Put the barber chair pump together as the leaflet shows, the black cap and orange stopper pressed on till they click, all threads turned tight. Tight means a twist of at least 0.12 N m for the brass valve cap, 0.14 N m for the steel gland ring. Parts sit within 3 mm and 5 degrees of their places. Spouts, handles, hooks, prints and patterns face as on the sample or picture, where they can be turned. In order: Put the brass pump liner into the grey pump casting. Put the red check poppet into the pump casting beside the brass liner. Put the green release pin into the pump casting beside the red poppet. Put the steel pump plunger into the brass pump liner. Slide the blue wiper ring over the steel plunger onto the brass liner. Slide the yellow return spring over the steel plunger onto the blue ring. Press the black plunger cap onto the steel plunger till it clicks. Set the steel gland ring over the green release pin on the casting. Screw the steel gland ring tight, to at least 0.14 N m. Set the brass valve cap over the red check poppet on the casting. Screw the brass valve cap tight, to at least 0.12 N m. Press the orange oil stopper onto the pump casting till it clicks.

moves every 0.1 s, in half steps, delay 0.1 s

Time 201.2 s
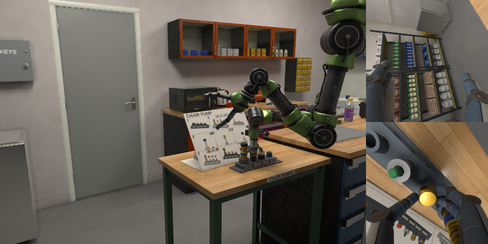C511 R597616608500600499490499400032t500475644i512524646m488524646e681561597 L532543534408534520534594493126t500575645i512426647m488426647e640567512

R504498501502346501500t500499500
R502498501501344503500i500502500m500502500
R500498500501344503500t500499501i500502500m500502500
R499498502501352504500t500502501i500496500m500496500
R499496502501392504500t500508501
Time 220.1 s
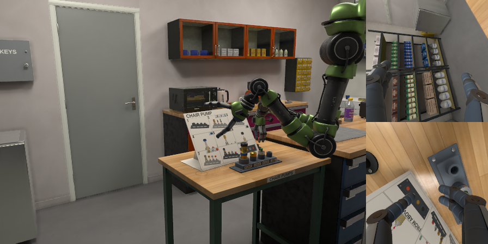C511 R616604643500600499515499401044t500469645i512530646m488529647e698576604 L533553534408534520533594493126t500575645i512426647m488426647e640576512

R562518638502510501500
R558518639503510499500
R554518642503508499500
R550518642502506501500
R548516644502504501500
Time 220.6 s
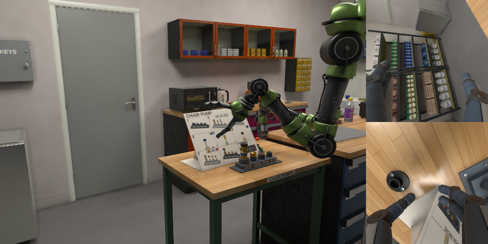C511 R628607670500600499508499400044t500469645i512530646m488529647e700576609 L533553534408534520533594493126t500575645i512426647m488426647e640576512

R543516644
R539516645
R535516648
R531518648502496501500
R529516648502494501500
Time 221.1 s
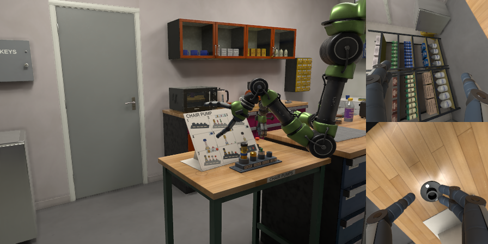C511 R635611698500600499507499400044t500469645i512530646m488529647e695573620 L533553534408534520533594493126t500575645i512426647m488426647e640576512

R525518646502492501500
R525518646502492501500
R523518646502490501500
R524520639502490501500
R521522628502488501500
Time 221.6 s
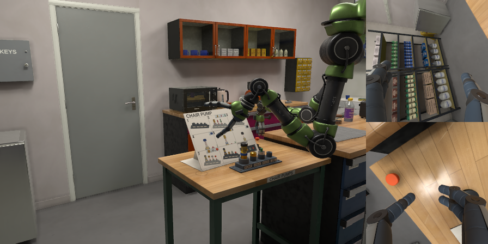C511 R640615727500600499512499401044t500469645i512530646m488529647e690566637 L533553534408534520533594493126t500575645i512426647m488426647e640576512

R517524603502490501500
R512522574502492501500
R506516542
hold
hold
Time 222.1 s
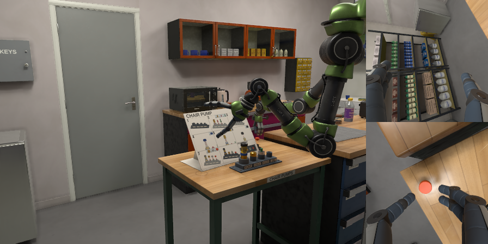C511 R643620746500600499518499402044t500469645i512530646m488529647e687556653 L533553534408534520533594493126t500575645i512426647m488426647e640576511

hold
hold
R501498498
R501502498
R501518498
R501538498
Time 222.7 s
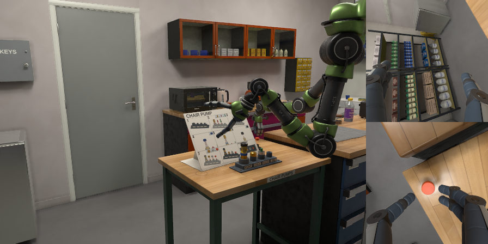C511 R643620747500600500518500402044t500469645i512530646m488529647e686555654 L533553534408534520533594493126t500575645i512426647m488426647e640576512

R501552498
R501554498t500504500i500496500m500496500
R501538498t500511500i500488500m500488500
Rt500511500m500488500
R501508496500502500500t500511500i500488500m500488500
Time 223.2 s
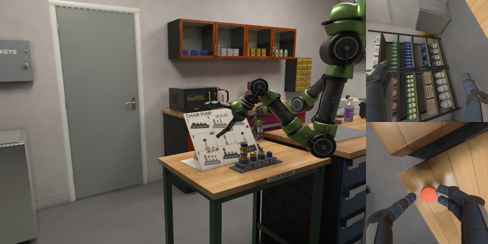C511 R643629747500600500518500402036t500473645i512526647m488526647e686553655 L533553534408534520533594493126t500575645i512426647m488426647e640576511

Rt500502499i500499499m500498499
Rt500511495i500492496m500491496
Rt500521490i500485493m500484493
Rt500525488i500481492m500480491
Rm500480492
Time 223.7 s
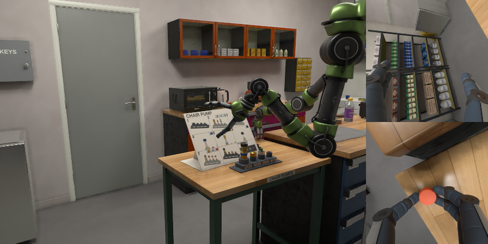C511 R643630747500600500517500401023t500479644i512520646m488520646e685553656 L533553534408534520533594493126t500575645i512426647m488426647e640576511

Ri500480493m500479492
Rt500523490
R501496496
R500496494
hold
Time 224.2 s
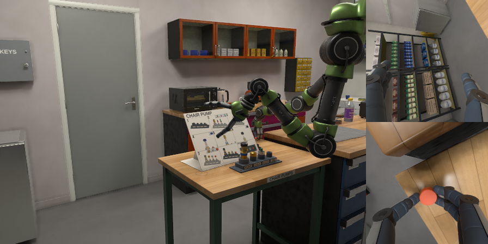C511 R643630747500600500517500401022t500480643i512520646m488520646e685553656 L533553534408534520533594493126t500575645i512426647m488426647e640576511

hold
hold
hold
R501492498
R501486496
R501476485
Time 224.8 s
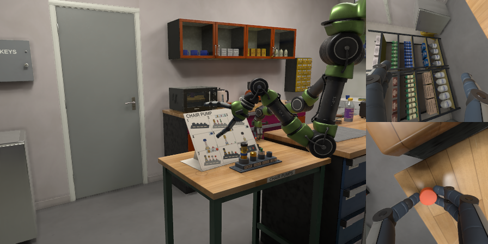C511 R643630747500600500517500401022t500480643i512520646m488520646e685553655 L533553534408534520533594493126t500575645i512426647m488426647e640576511

R499466468500502500500
R493462434500504500500
R488462401500506500500
R483466371500506500500
R481470354500506500500
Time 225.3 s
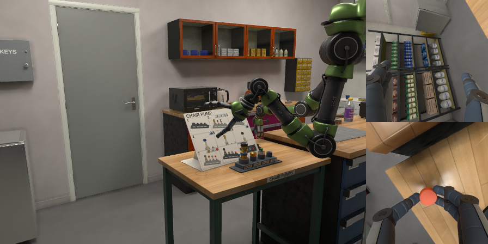C511 R642624737500600500515500401022t500480643i512520646m488520646e688560647 L533553534408534520533594493126t500575645i512426647m488426647e640576512

R481474347500506500500
R480478345
R482480345498504499500
R482480345
R480480345t500522491i500480492m500478491
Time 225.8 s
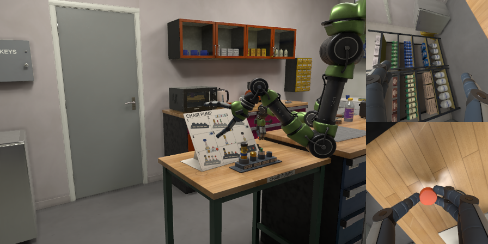C511 R637619708500600501512501401022t500480643i512520646m488520646e694571626 L533553534408534520533594493126t500575645i512426647m488426647e640576512

R480480345
R480480343500498500500
R482480344500494500500
R482480345500492500500
R482480345497490501500
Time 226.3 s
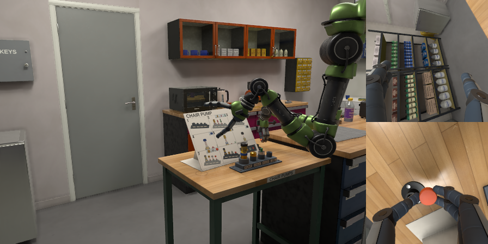C511 R633615679500600501513501401022t500480644i512520646m488520646e702576610 L533553534408534520533594493126t500575645i512426647m488426647e640576512

R480480345497488501500
R480482345497488501500
R480482345498486499500
R481484347498484499500
R482486352498482499500
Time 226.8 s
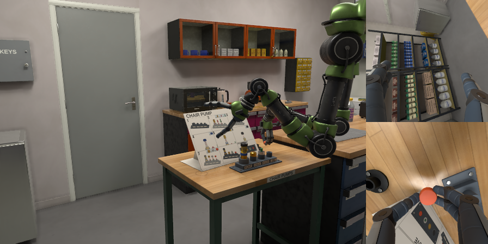C511 R629612649500600501521501402022t500480644i512520646m488520646e711577601 L533553534408534520533594493126t500575645i512426647m488426647e640576512

R482492363498482499500
R484500387498484499500
R490506414498488499500
R495508447
hold
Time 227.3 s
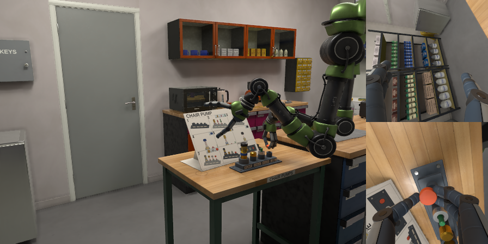C511 R626611626500600501531501405022t500480644i512520646m488520646e714577600 L533553534408534520533594493126t500575645i512426647m488426647e640576512

hold
hold
R503500499499498502500
hold
hold
R502498501500500500500
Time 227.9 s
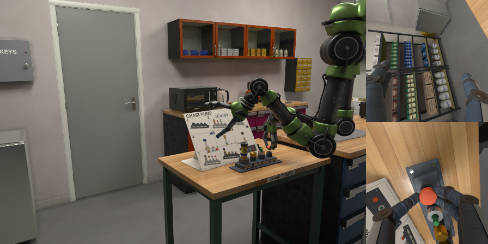C511 R626612624500600500532500405022t500480644i512520646m488520646e715577600 L533553534408534520533594493126t500575645i512426647m488426647e640576512

hold
R502504501498500499500
R502508501496500501500
R502512501493500502500
R502514501493500502500
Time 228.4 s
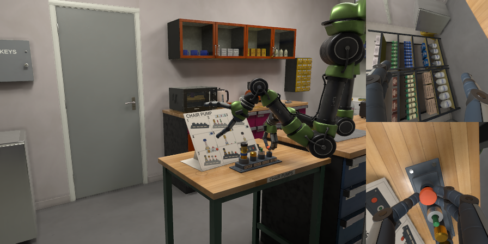C511 R626612624500600499532499405022t500480644i512520646m488520646e715577600 L533553534408534520533594493126t500575645i512426647m488426647e640576512

R502516501
R502516501
R502516501
R502514501
R503514499
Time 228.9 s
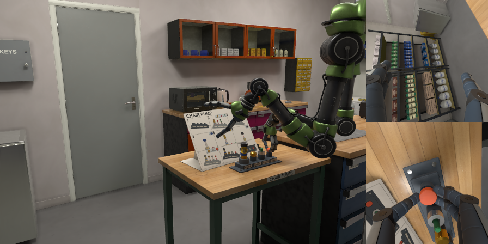C511 R626616624499600496532497405022t500480644i512520646m488520646e716577600 L533553534408534520533594493126t500575645i512426647m488426647e640576512

R503514499
R503514499
R503516499
R503516499
hold
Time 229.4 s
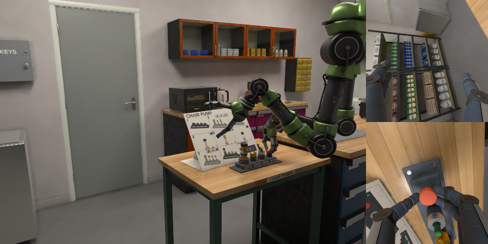C511 R626617624499600496532497405022t500480644i512519645m488519646e716577600 L533553534408534520533594493126t500575645i512426647m488426647e640576512

hold
hold
R503506499499502497500t500511496i500490497m500489496
R503500499t500499500i500499500m500499500
R503498499t500499500i500501500m500501500
Rt500498500i500503500m500503500
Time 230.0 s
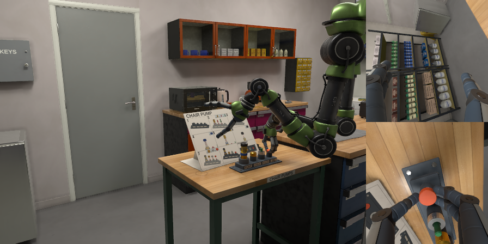C511 R626617624500600496531496405025t500478644i512520646m488520646e716577600 L533553534408534520533594493126t500575645i512426647m488426647e640576512

R502498501t500497500i500504500m500504500
Rt500494500i500507500m500508500
Rt500493501i500507500
Rt500495501i500505500
Ri500503501
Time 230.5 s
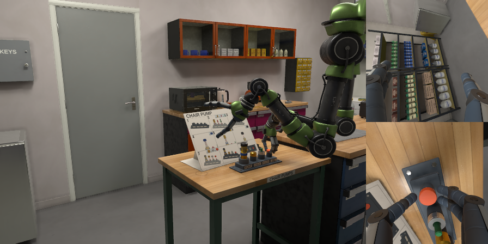C511 R626617624500600496531496405039t500472644i512527646m488528646e715577600 L533553534408534520533594493126t500575645i512426647m488426647e640576512

Rt500499501i500501501
R502500501
R501500503
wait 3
R503496499
R503490499
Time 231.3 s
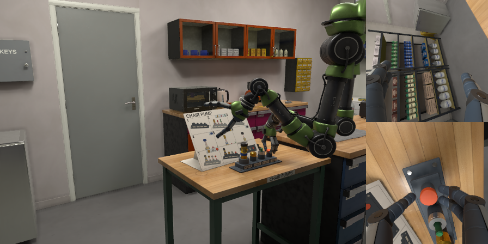C511 R626617624500600496531496405042t500470645i512529647m488529646e715577600 L533553534408534520533594493126t500575645i512426647m488426647e640576512

R504472499
R504454501t500496500i500504500m500504500
R511428512502494501500t500487500i500513500m500513500
R519408524502486501500t500487500i500513500m500513500
R535398544504484501500t500490500
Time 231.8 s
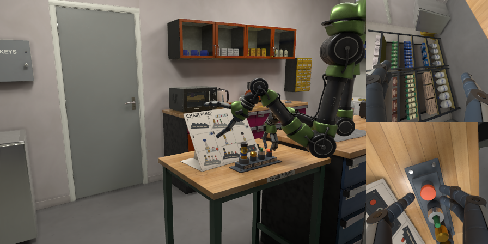C511 R626611625500600496532496405050t500466646i512533647m488533646e715577600 L533553534408534520533594493126t500575645i512426647m488426647e640576512

R548398563504486501500
R561406580504490499500
R566414591
R568426591503496499500
R565438588504498499500
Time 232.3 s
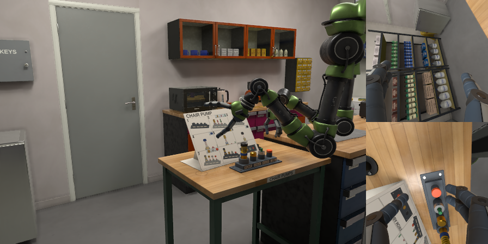C511 R634593637500600498540498408069t500456646i512542647m488542646e715577600 L533553534408534520533594493126t500575645i512426647m488426647e640576512

R555458574
R544476557
hold
R515496518
hold
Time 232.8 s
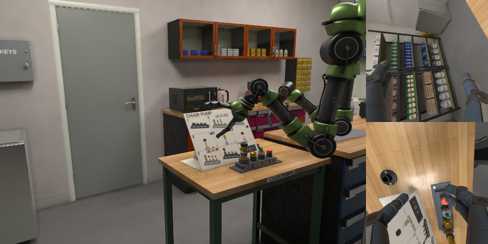C511 R644585650500600500540500409069t500456646i512542647m488542646e714577600 L533553534408534520533594493126t500575645i512426647m488426647e640576512

hold
hold
hold
hold
hold
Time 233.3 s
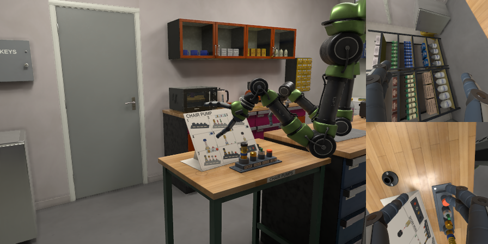C511 R645585651500600500540500409069t500456646i512542647m488542646e714577600 L533553534408534520533594493126t500575645i512426647m488426647e640576512

hold
hold
hold
hold
hold
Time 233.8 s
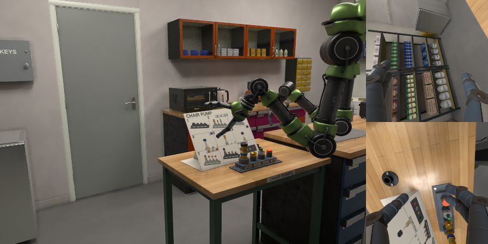C511 R645585651500600500540500409069t500456646i512542647m488542646e714577600 L533553534408534520533594493126t500575645i512426647m488426647e640576512

done
